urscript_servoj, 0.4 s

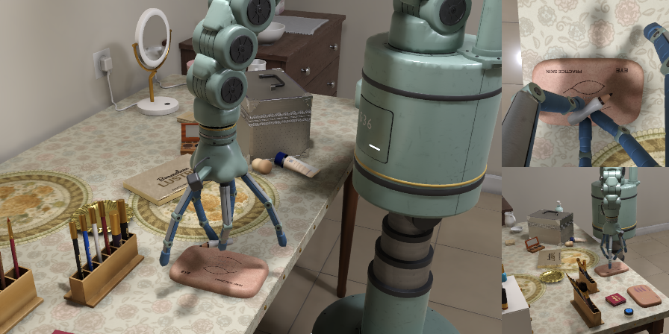R joints 2 22 -17 16 17 16 113, 535 159 72, 0 0 -100, -10 -99 0, 12, tips 0 -12 192, 102 -33 190, 7 10 191, -7 10 191, -102 -33 189. Torso joints 207. Camera 782 927 623, -33 -83 -45, -93 36 1
servoj([0.0416, 0.3879, -0.2952, 0.2786, 0.3046, 0.2754, 1.9746])
rq_move(239)
set_thumb([0.000, -0.012, 0.192])
set_index([0.102, -0.033, 0.190])
set_middle([0.007, 0.010, 0.191])
set_ring([-0.007, 0.010, 0.191])
set_little([-0.102, -0.033, 0.189])
set_torso([0.207])

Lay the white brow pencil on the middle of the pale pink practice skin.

servoj([0.0508, 0.4084, -0.2965, 0.2745, 0.2732, 0.2611, 1.9928])
rq_move(255)
set_thumb([0.000, 0.001, 0.186])
set_index([0.102, -0.034, 0.190])
set_middle([0.002, 0.003, 0.187])
set_ring([-0.001, 0.001, 0.188])
set_little([-0.103, -0.034, 0.189])
